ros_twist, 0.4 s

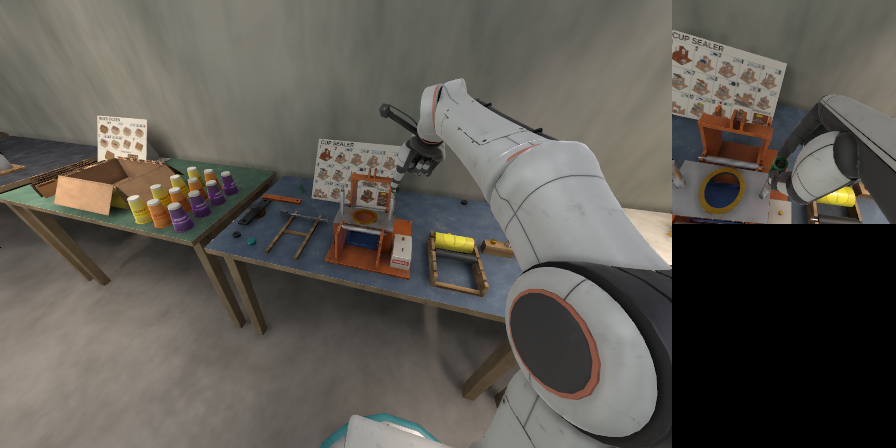R 700 160 289, 11 28 -95, 96 -27 3, 8, tips 21 46 177, 22 87 178, 10 64 89, -15 61 79, -31 59 72. Base. Head 15 37. Camera 25 179 606, 77 21 -60, 26 -97 0

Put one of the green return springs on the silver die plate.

twist: {linear: {x: 0.001, y: 0.000, z: -0.025}, angular: {x: 0.00, y: 0.00, z: 0.00}}
gripper: {position: 0.000}
thumb: {thumb_x: 0.000, thumb_y: 0.000, thumb_z: 0.000}
index: {index_x: 0.000, index_y: 0.000, index_z: 0.000}
middle: {middle_x: 0.000, middle_y: 0.000, middle_z: 0.000}
ring: {ring_x: 0.000, ring_y: 0.000, ring_z: 0.000}
little: {little_x: 0.000, little_y: 0.000, little_z: 0.000}
cmd_vel: {linear: {x: 0.000, y: 0.000}, angular: {z: 0.000}}
head: {pan: 0.00, tilt: 0.00}
